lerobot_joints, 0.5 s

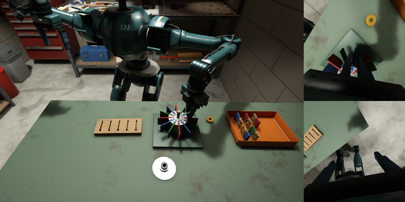R joints 123 43 -85 112 -57 105 -106, 344 -157 309, 0 0 -100, 0 -100 0, 110. L joints 102 102 -99 121 90 -94 161, 296 457 95, 0 -1 -100, 61 79 0, 16. Torso joints 341. Base. Camera 801 503 598, -67 -30 -67, -41 91 0
{"right_j1.pos": 122.7, "right_j2.pos": 43.5, "right_j3.pos": -84.9, "right_j4.pos": 111.8, "right_j5.pos": -56.7, "right_j6.pos": 105.5, "right_j7.pos": -105.9, "right_grip.pos": 100, "left_j1.pos": 102.0, "left_j2.pos": 102.2, "left_j3.pos": -98.8, "left_j4.pos": 121.0, "left_j5.pos": 89.6, "left_j6.pos": -93.6, "left_j7.pos": 161.4, "left_grip.pos": 14, "t1.pos": 340.9, "forward.pos": 0.0, "left.pos": 0.0, "turn_left.pos": 0.0}

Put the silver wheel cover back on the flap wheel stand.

{"right_j1.pos": 122.7, "right_j2.pos": 43.5, "right_j3.pos": -84.9, "right_j4.pos": 111.8, "right_j5.pos": -56.7, "right_j6.pos": 105.5, "right_j7.pos": -105.9, "right_grip.pos": 100, "left_j1.pos": 102.8, "left_j2.pos": 84.2, "left_j3.pos": -91.2, "left_j4.pos": 105.2, "left_j5.pos": 94.2, "left_j6.pos": -100.5, "left_j7.pos": 132.5, "left_grip.pos": 43, "t1.pos": 340.9, "forward.pos": -0.2, "left.pos": -0.1, "turn_left.pos": 0.0}
